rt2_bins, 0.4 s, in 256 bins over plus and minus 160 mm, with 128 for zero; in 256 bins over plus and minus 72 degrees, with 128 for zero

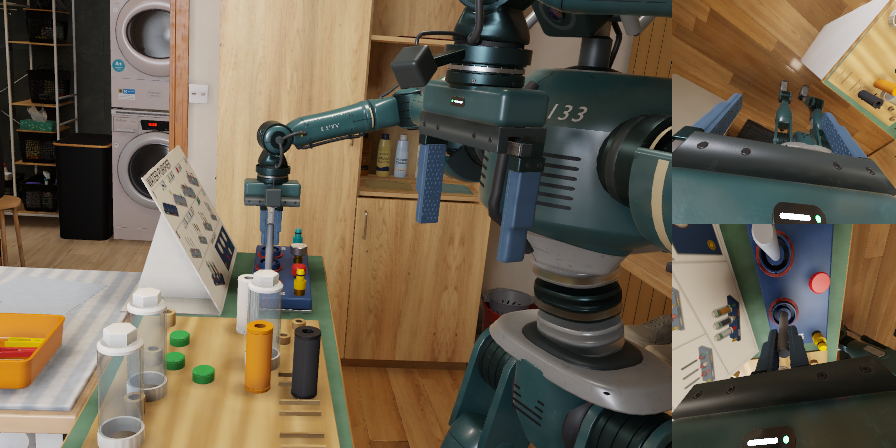R 246 -577 130, 0 0 -100, -96 28 0, 14. L 362 207 374, 0 0 -100, 0 -100 0, 110. Base. Camera 713 658 515, -43 -87 -25, -90 43 7

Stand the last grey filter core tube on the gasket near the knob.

0 128 128 128 128 128 128 195 128 128 128 128 128 128 0 128 128 128
